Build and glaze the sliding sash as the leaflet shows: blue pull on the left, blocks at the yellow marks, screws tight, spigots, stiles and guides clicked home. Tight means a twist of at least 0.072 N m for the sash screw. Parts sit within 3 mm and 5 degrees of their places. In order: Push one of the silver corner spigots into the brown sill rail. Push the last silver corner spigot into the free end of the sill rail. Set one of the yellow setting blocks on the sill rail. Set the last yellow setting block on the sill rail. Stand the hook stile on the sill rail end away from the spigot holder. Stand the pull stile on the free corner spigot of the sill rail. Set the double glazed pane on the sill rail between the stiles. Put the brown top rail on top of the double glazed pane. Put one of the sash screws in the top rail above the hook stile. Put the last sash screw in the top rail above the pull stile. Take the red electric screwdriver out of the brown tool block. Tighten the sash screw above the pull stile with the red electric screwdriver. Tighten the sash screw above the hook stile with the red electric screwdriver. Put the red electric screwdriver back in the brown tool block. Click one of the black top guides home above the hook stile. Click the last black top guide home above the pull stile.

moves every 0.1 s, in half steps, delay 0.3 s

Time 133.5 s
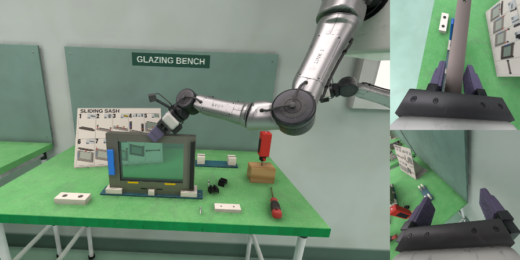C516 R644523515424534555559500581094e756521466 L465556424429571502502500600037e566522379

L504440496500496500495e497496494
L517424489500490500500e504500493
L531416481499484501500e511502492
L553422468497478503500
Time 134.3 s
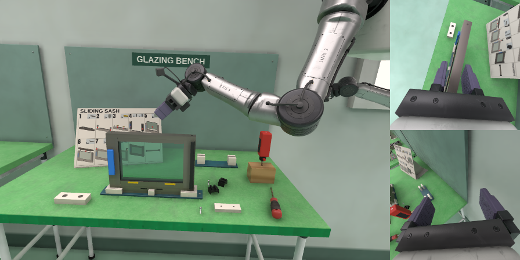C516 R644523515424534555559500581094e756521466 L473533419428569492489501599032e568522375

L583554450499472501500e598522497
L571578456497472503500
L561592466497472503500
L550600471499472504500
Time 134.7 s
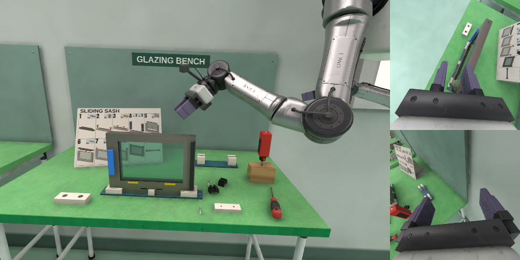C516 R644523515424534555559500581094e756521466 L493535407430568476468501595032e588527372

L541606477499472504500
L534610481497474503500
L527612485497474503500e533516549
L523610486499474504500
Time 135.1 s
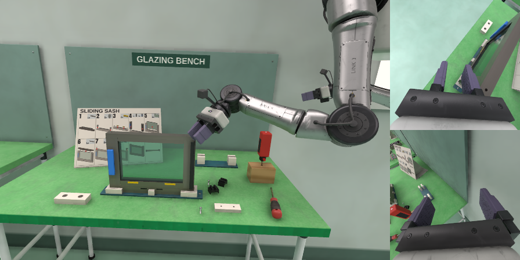C516 R644523515424534555559500581094e756521466 L503552401434565463452501588032e601529374

L520612489499472504500
L516608490500474503500
L510600493500476503500
L509576494499482501500
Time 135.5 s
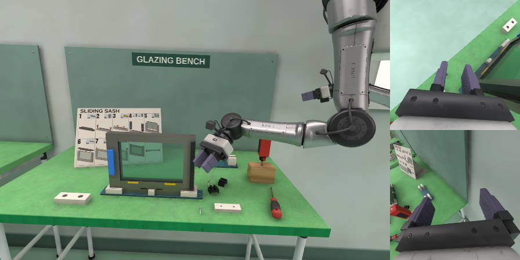C516 R644523515424534555559500581094e756521466 L509575398440563450436501577032e608532383

L506550497499488501500
L503524500
hold
hold
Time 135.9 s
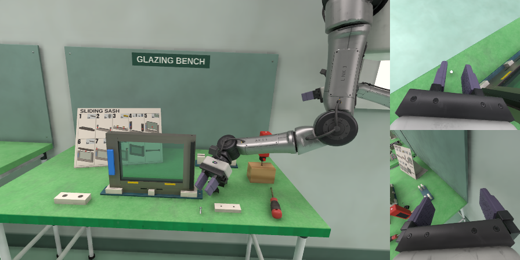C516 R644523515424534555559500581094e756521466 L511594397448561441425500567032e604534392

hold
L500504497
L497512494
L494524491
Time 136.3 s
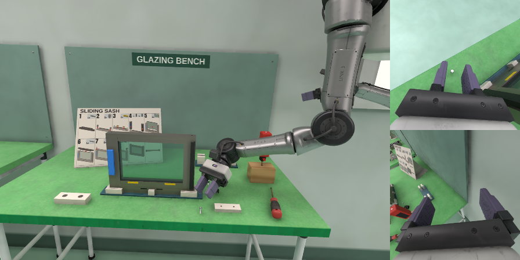C516 R644523515424534555559500581094e756521466 L511595397448561441425500566032e603534394

L490532490
L489536489
L489534489501500499500
L493528493
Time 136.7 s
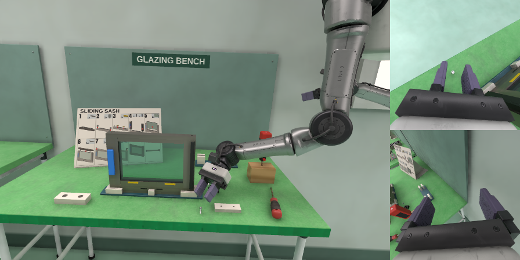C516 R644523515424534555559500581094e756521466 L510599396448561440424500566032e602534394

L496518496
hold
L501502499
hold
